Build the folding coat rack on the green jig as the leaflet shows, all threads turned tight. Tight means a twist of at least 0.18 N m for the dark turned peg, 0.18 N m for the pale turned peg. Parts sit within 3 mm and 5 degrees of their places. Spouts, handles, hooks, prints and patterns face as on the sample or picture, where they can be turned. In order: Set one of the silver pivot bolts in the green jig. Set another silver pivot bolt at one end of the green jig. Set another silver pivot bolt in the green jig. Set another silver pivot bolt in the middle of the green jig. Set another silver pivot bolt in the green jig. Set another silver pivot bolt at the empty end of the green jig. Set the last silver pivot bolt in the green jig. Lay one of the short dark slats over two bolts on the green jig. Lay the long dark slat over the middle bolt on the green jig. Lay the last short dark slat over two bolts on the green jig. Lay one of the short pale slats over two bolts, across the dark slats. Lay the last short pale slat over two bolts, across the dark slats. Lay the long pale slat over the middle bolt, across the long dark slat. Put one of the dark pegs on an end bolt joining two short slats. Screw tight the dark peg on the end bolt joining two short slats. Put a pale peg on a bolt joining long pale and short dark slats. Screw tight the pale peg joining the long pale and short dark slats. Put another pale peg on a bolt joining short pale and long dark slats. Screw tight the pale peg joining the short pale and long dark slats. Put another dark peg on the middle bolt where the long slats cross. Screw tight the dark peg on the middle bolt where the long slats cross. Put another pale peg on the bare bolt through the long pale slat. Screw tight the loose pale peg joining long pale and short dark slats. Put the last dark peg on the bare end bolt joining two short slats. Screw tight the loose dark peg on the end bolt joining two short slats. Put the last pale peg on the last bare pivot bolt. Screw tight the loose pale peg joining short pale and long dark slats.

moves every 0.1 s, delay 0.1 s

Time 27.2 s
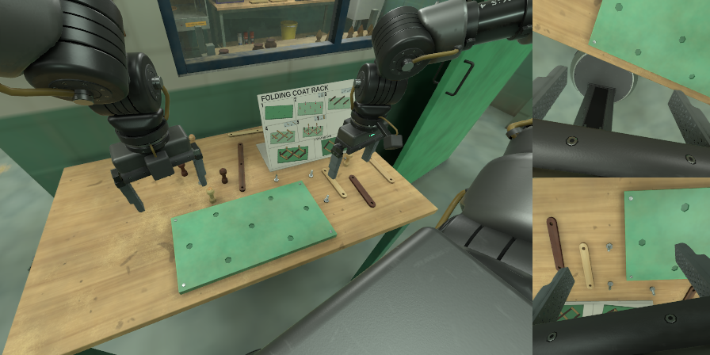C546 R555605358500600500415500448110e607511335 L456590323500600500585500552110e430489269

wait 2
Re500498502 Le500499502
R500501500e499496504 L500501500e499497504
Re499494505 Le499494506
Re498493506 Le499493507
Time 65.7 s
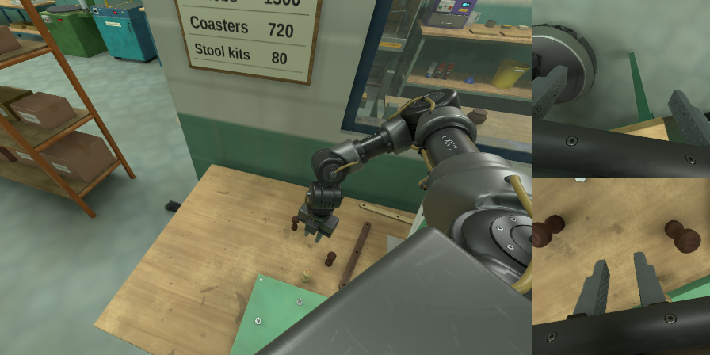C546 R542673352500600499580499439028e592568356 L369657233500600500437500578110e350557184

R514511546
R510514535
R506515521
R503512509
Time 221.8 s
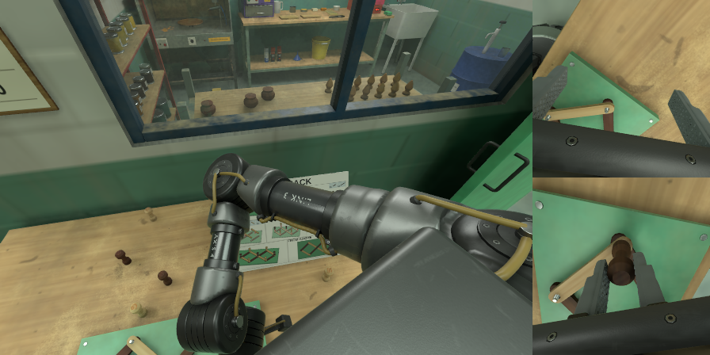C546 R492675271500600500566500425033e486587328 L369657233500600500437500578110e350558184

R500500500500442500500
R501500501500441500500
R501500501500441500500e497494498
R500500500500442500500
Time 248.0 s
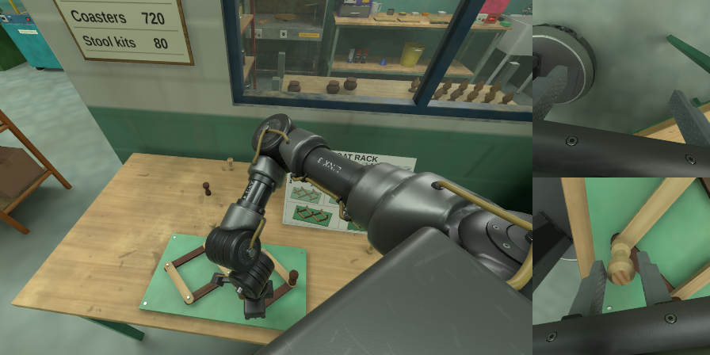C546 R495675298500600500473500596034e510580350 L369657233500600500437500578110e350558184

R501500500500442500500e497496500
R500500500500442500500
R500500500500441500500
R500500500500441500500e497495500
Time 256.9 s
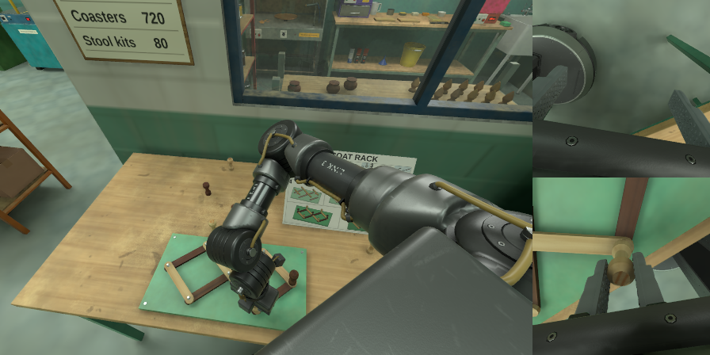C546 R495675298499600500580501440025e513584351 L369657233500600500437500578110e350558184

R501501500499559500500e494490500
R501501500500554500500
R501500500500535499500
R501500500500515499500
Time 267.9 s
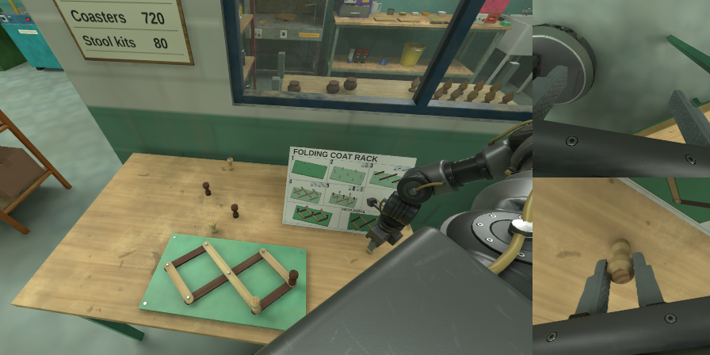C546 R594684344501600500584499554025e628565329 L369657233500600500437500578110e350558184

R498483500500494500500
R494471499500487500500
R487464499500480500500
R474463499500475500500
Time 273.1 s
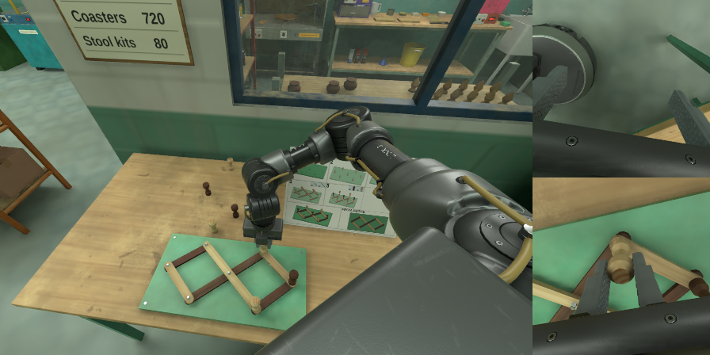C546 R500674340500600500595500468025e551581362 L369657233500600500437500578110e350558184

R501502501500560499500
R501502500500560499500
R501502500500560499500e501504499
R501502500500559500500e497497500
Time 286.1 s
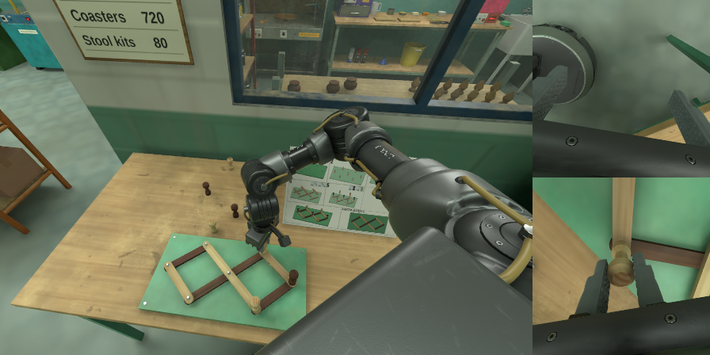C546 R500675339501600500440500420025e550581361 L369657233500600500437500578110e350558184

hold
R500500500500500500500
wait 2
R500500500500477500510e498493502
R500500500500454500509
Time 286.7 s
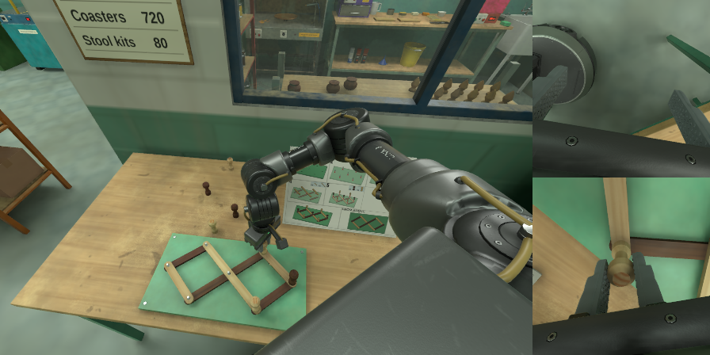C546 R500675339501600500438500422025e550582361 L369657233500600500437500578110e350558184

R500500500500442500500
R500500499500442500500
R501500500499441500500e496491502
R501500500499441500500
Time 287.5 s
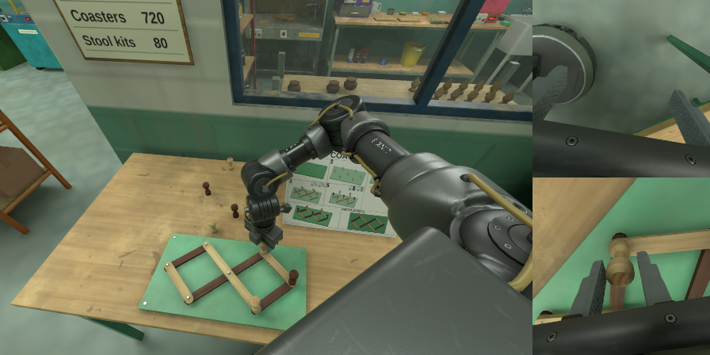C546 R500675340501600500588499452034e546574363 L369657233500600500437500578110e350558184

R500500499500441500500e493491501
R500500500500441500500
R501500500500442500500
R500500500499441500500
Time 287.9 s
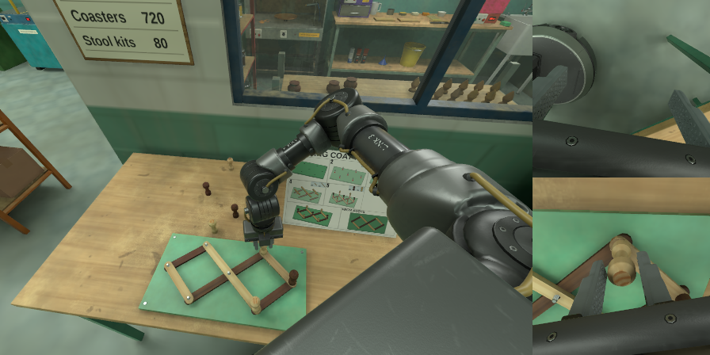C546 R500675339501600500595499532034e544571363 L369657233500600500437500578110e350558184

R500499500499441500500e494490501
R500499500500442500500
R500500500500442500500
R500500500500441500500e501501500
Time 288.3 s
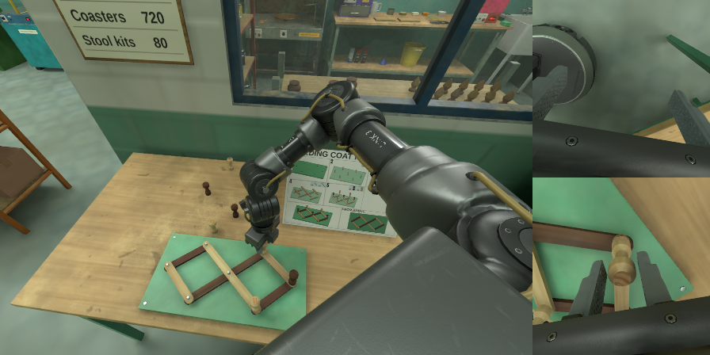C546 R500675339501600500549499587034e542568363 L369657233500600500437500578110e350558184

R500500500499441500500
R501500500499441500500e502501500
R501500500500441500500e503500501
R500500499500441500500
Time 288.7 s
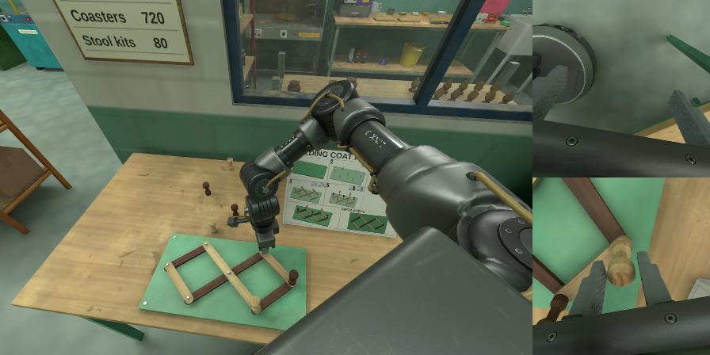C546 R500675339501600500459500591034e542568363 L369657233500600500437500578110e350558184

R500500500500441500500e500500500
R500500500500449500466
R500500500499485500500e505505500
R500500500500526500500
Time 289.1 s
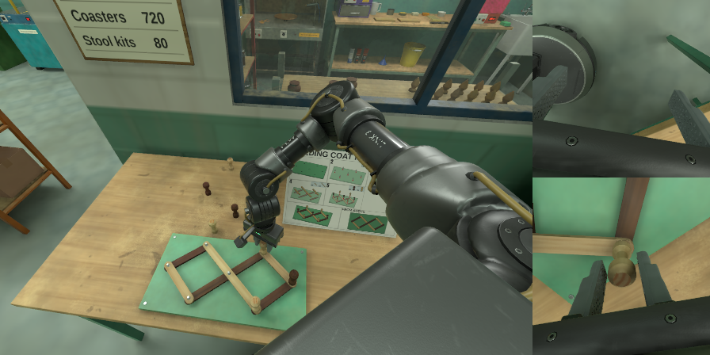C546 R500675339501600500414500551027e542568363 L369657233500600500437500578110e350558184

R501500500500549500500
R501500500500554500500
R501500500500554500500
R501500500500554500500e504506499
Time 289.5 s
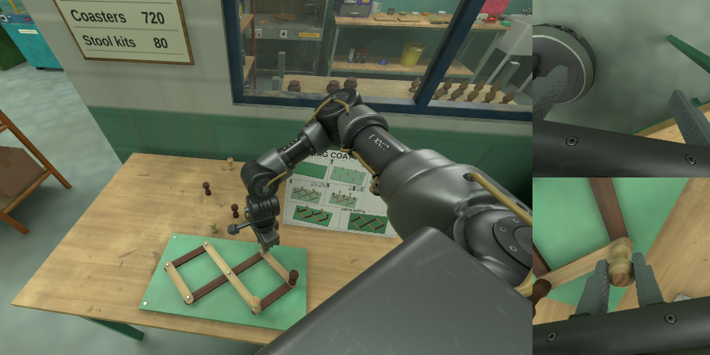C546 R500675339500600500461500592025e544572363 L369657233500600500437500578110e350558184

R501500500500554500500
R501500500500555500500
R501500499500554499500
R501501499500554499500
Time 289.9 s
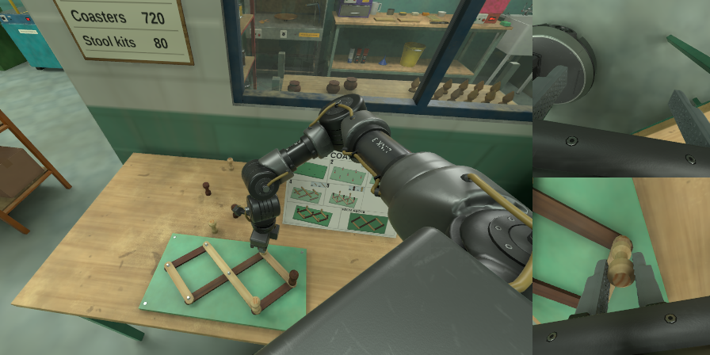C546 R500675339500600500544500590025e547576362 L369657233500600500437500578110e350558184

R500501499500554500500
R500500499500554500500e503506499
R500500499499554500500
R500500499499554500500
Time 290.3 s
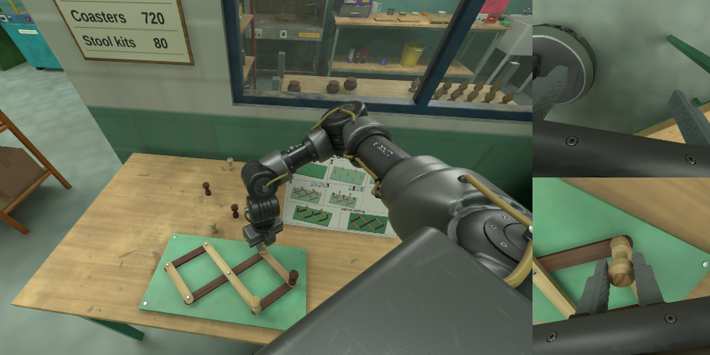C546 R500675340500600501590499543025e548578362 L369657233500600500437500578110e350558184

R500501499499554500500
R500501499500554500500e503506499
R500500499500554500500
R500500499500555500500e501503499
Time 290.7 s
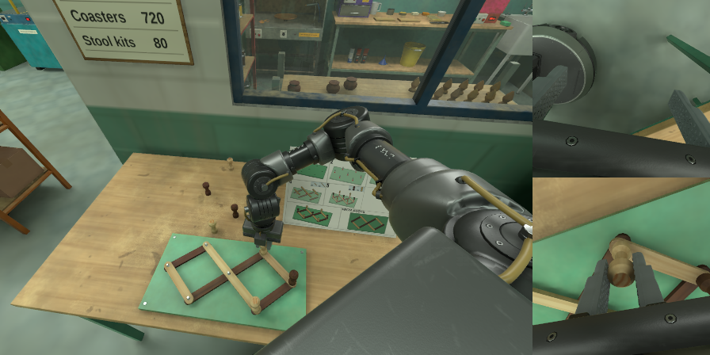C546 R500675340500600500595500469025e550581361 L369657233500600500437500578110e350558184

R500501499500555500500e498496501
R499501499500554500500
R499500499500554499500
R499501499500553500500
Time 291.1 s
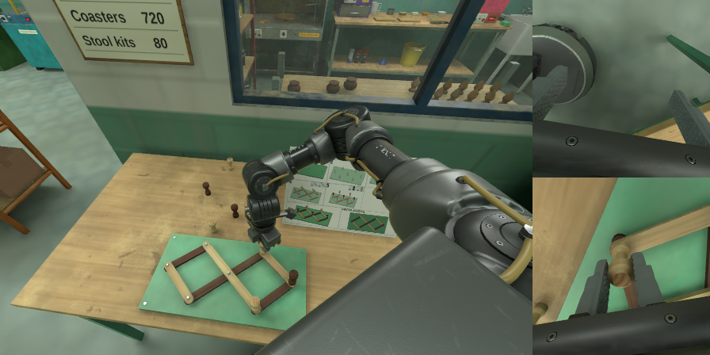C546 R500675340500600500538500407025e550582361 L369657233500600500437500578110e350558184

R499501499500549500500e498497501
R499501499500541500500
R499500499500526500500e497496501
hold
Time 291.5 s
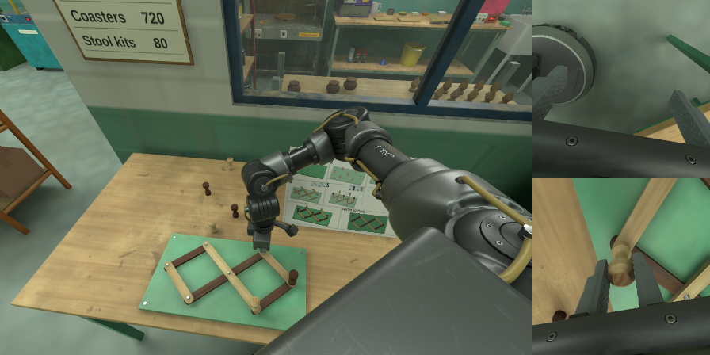C546 R500675340501600500486500401025e550581361 L369657233500600500437500578110e350558184

hold
hold
R499500499500501500514
hold
hold
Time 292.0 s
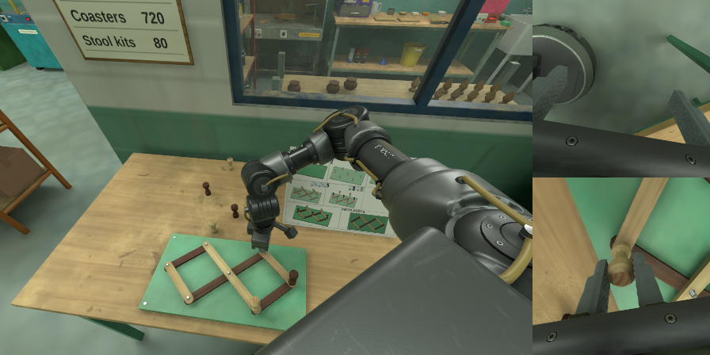C546 R500675339501600500482500402030e549581361 L369657233500600500437500578110e350558184

hold
R500496501500500500508
R501490501
R499480503500495500500e498480505
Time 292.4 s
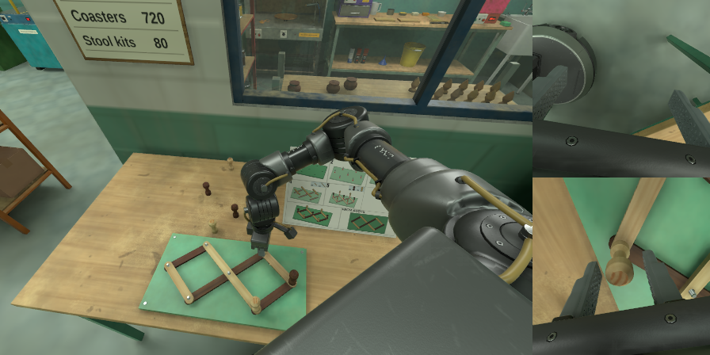C546 R500675339501600500481500402047e549581361 L369657233500600500437500578110e350558184

R496470506500486500500e494467507
R488468516500476500500e491465506
R480473529500468500500e490470504
R474483539500463500500e484479501
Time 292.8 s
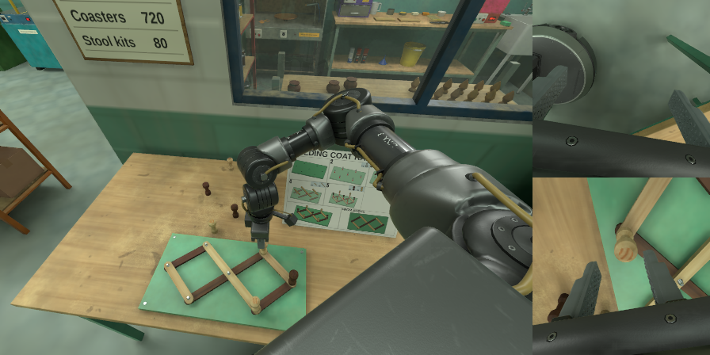C546 R497663344500600500505500400047e546567364 L369657233500600500437500578110e350558184

R472491543499462500500e479485499
R471497545500461500500e475487498
R470501545500461500500e473495495
R470506544501461500500
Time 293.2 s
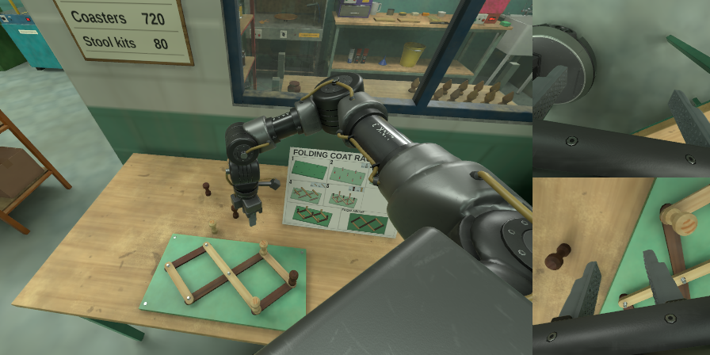C546 R485659362500600500556499417047e536562363 L369657233500600500438500578110e350557184

R471511542500462500500
R476520537500463500500
R481525529501467501500
R488526518501474501500
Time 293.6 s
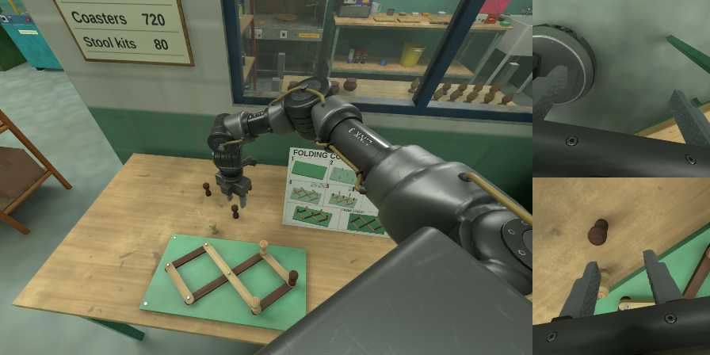C546 R475665377501600499587499451047e524565360 L369658233500600500437500578110e350558184

R495522508501482501500
R499515502501489500500
hold
R500502500500499500500
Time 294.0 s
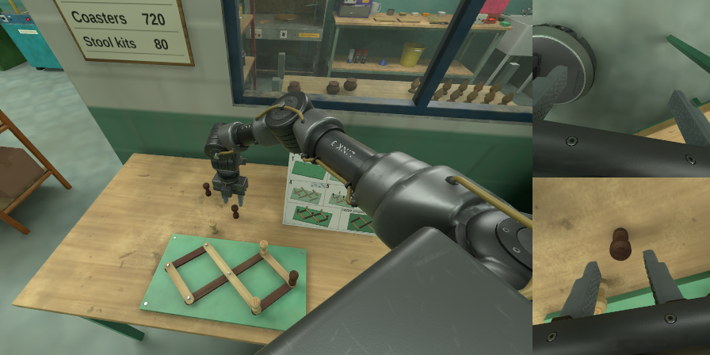C546 R472674382500600500598500478047e517571356 L369658233500600500437500578110e350558184

hold
hold
R501506501 Le501506498
R501513501
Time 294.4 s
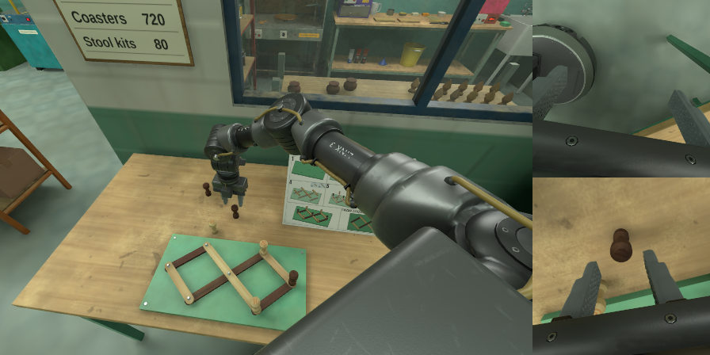C546 R472674382500600500598500479047e516571356 L369658233500600500437500578110e350558184

R501519501
R500520501
R500519500
R500514499
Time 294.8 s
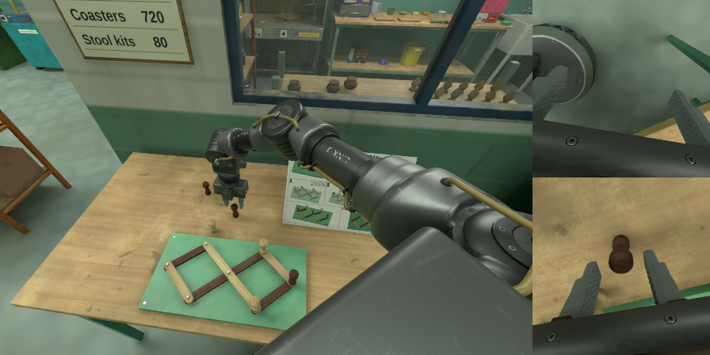C546 R472680382500600500598499479047e514577353 L369656233500600500438500578110e350558183

R500507500
hold
hold
R500500500500500501460
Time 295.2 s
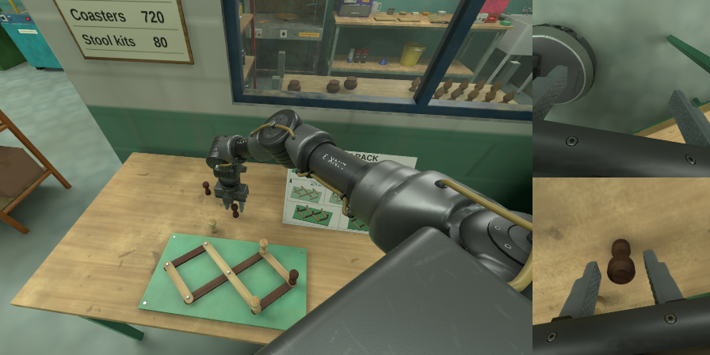C546 R472683382500600500598500479047e514578353 L369656233500600500437500578110e350558183

R500500500500500501460
R500500500500500500460
R500500500500500500460
hold
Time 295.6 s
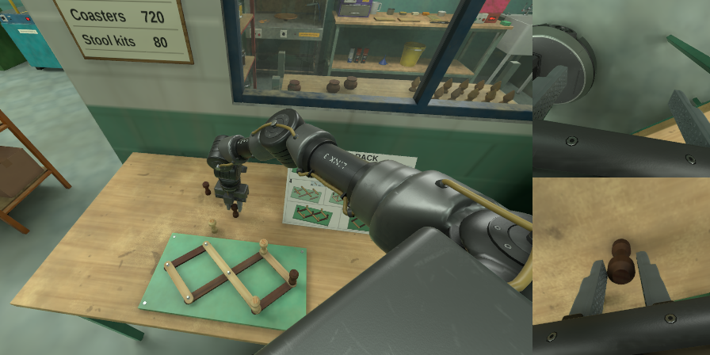C546 R472683382500600500598500479026e514578353 L369656233500600500437500578110e350558183

hold
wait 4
R500493500500496500500
R500485499500491500500
R501475497500481500500
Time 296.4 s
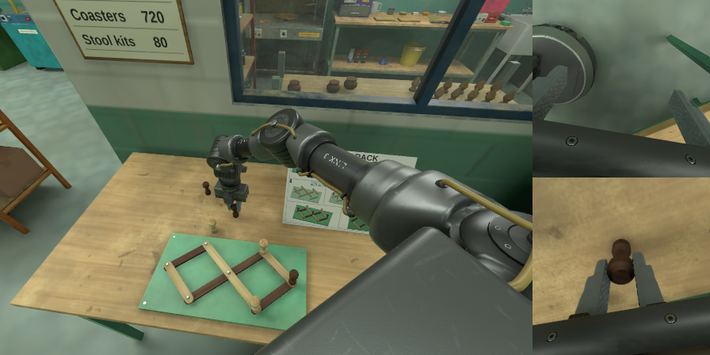C546 R472682382500600500598500481025e514578353 L369656233500600500437500578110e350558183

R502470492500472499500
R501467484500464500500e512469511
R500469475500460500500
R500474467500459500500
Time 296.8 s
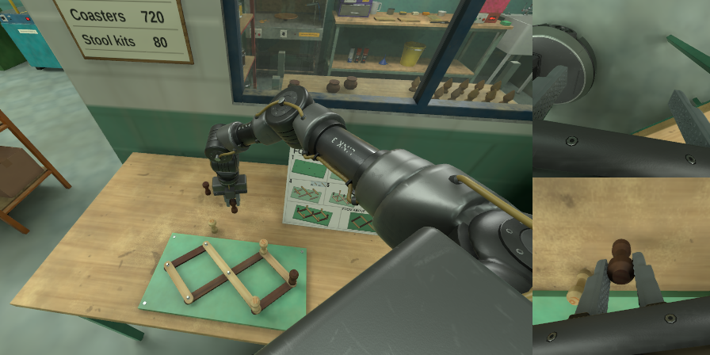C546 R472669378500600500597500524025e520563358 L369656233500600500437500578110e350558183

R501481463500459499500
R501488459499458499500
R501493458499459500500e500488501
R501496457499459500500e499495500
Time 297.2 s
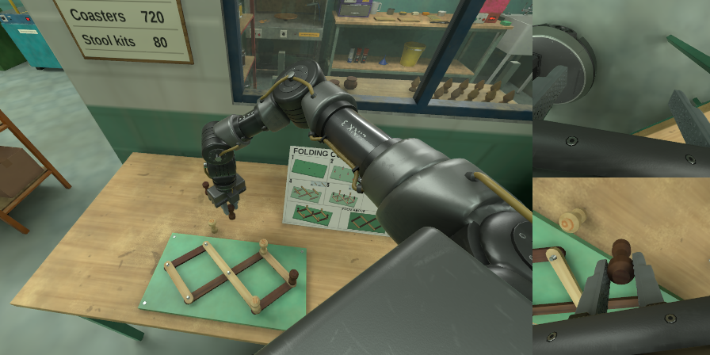C546 R472662362500600500566499575025e521554359 L369656233500600500437500578110e350558183

R501498457500459500500
R501500457500459500500e493502497
R501501457499459500500e492504497
R501500457499458499500
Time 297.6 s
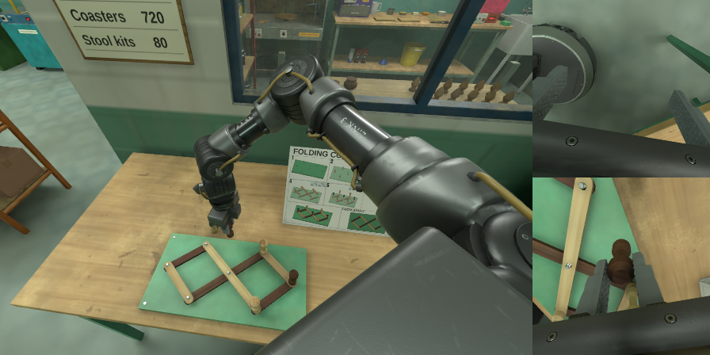C546 R472661344500600500514500599025e518554358 L369656233500600500438500578110e350558183

R500499458500459500500
R500500460500462500500
R500500465500467500500
R501500474500475500500
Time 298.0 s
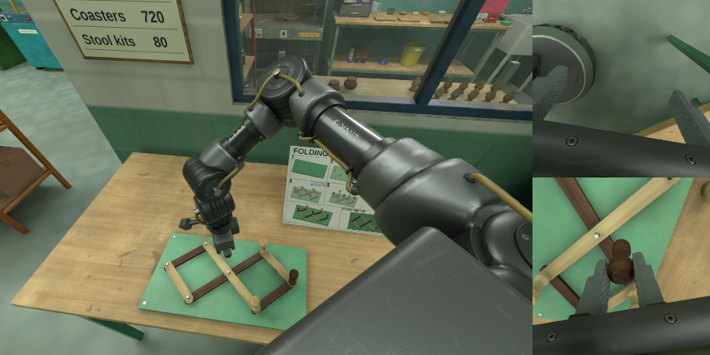C546 R472661328500600500458500591025e510553354 L369656233500600500437500578110e350558183

R501500484499484500500
R501500492499492500500
hold
hold
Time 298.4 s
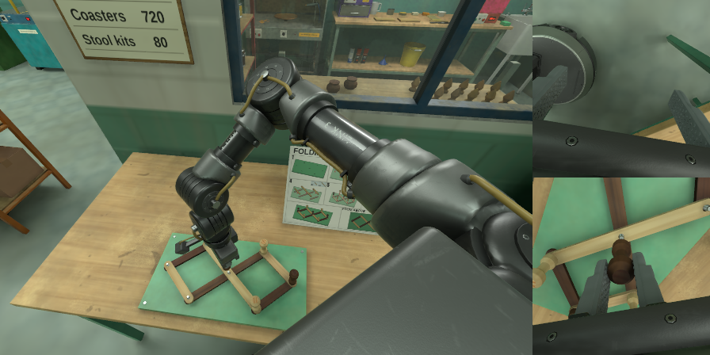C546 R473661322500600500441500581025e508553353 L369656233500600500437500578110e350558183

hold
hold
R500507501
R500515502
R500521501e499520499
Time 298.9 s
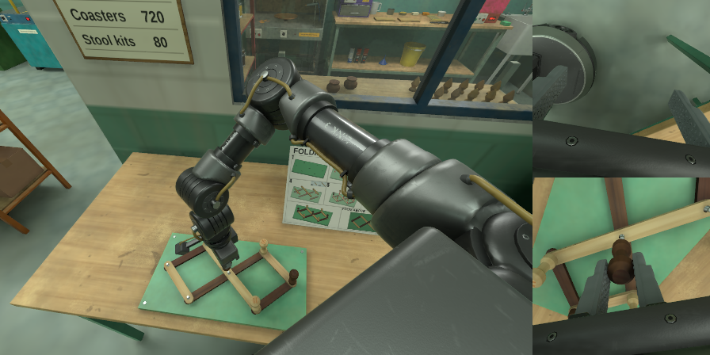C546 R473662322500600500441500580025e508554353 L369656233500600500437500578110e350558184

R500522501501500500500e502526500
R501518500e503524500
R501512500
R500507500
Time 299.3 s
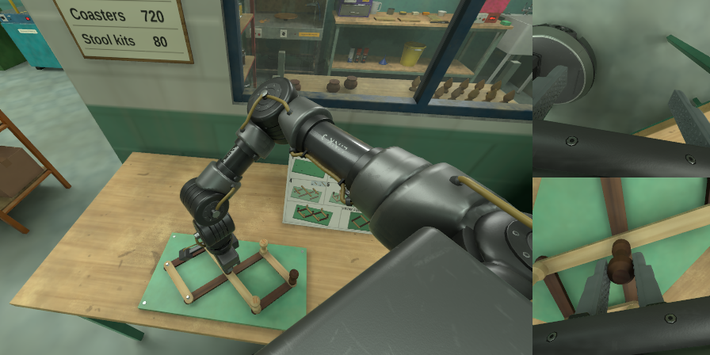C546 R473671322500600500441500580025e509564353 L369656233500600500437500578110e351558183

R500506500
R500504500
hold
hold
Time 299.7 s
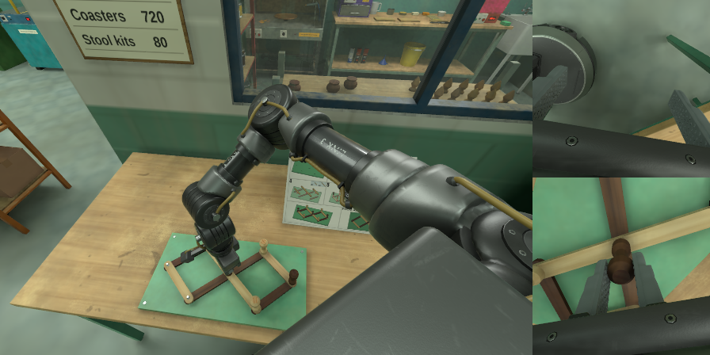C546 R473673322500600500441500580025e509565353 L369656233500600500437500578110e350558184

R500502500500523500500
R500502500500546500500
R500502500500558501500
R500502500500559501500
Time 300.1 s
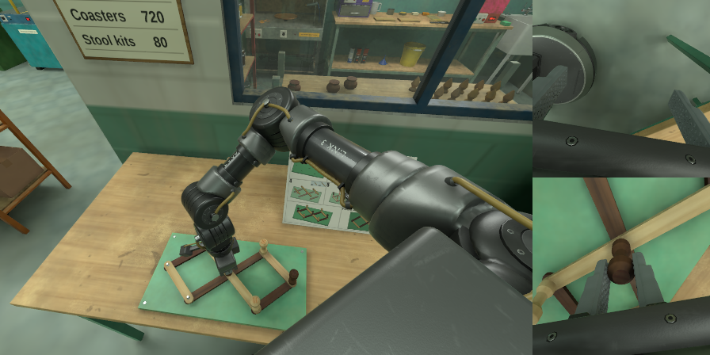C546 R473673322501600501467500595025e510567353 L369656233500600500437500578110e350558184

R500502501500560501500e507513501
R500502501500560500500
R500502501501559500500
R500502501501560500500
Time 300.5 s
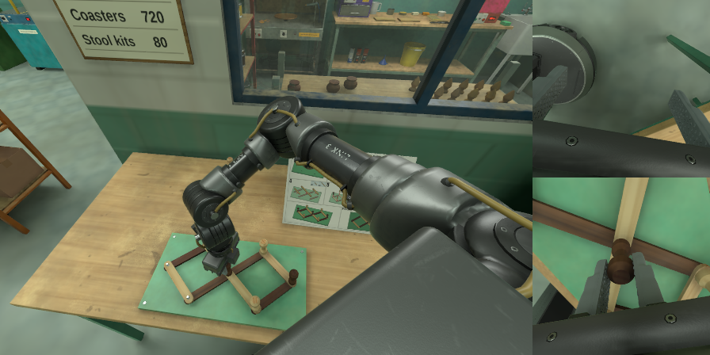C546 R473673322500600500548500588025e513572354 L369656233500600500437500578110e350558184

R500502501501560500500
R500502502501559500500e506511500
R501502501501560500500
R501502501501560500500e502501501
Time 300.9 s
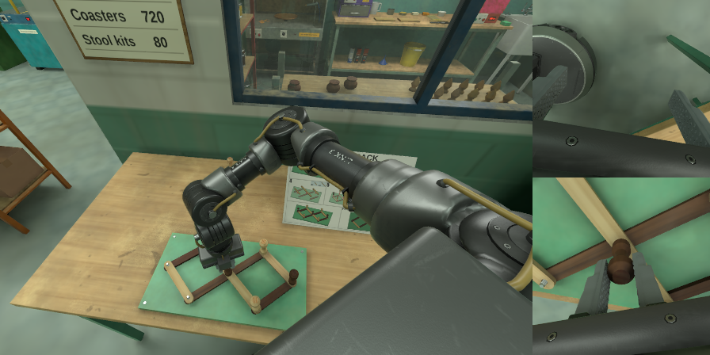C546 R472673322501600500597500524025e516578354 L369656233500600500437500578110e350558184

R501502501500559500500e499499500
R501502501500559500500e500501500
R501502501500559500500e499501499
R501502501500560500500
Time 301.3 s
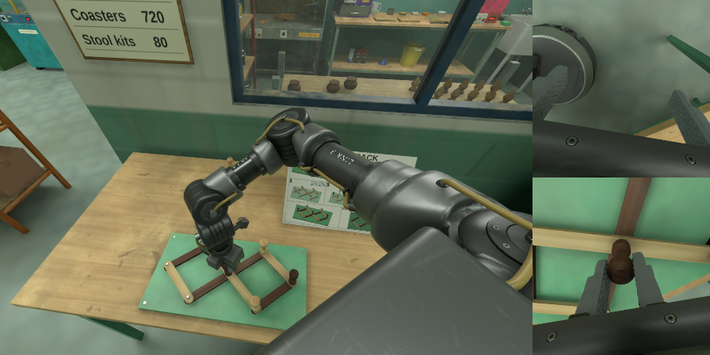C546 R472673322500600500583500444025e516578354 L369656233500600500437500578110e350558184

R501502501500560500500e498500499
R501502500500559499500e497499499
R501502500500559499500
R501502500500560500500e504509499
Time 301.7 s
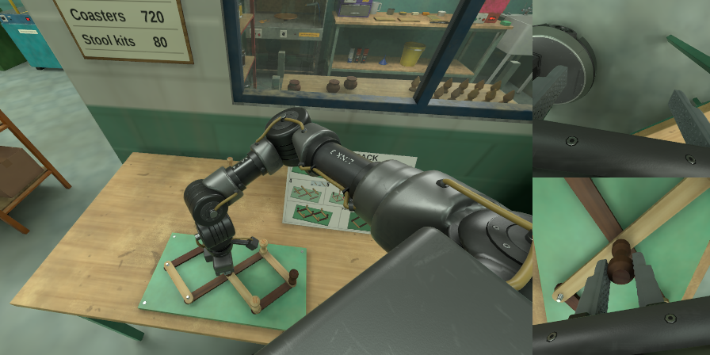C546 R472673322500600500504500400025e516579354 L369656233500600500437500578110e350558184

R501502500500560500500e500500500
R501502501500556500500
R501502500500537500500
hold
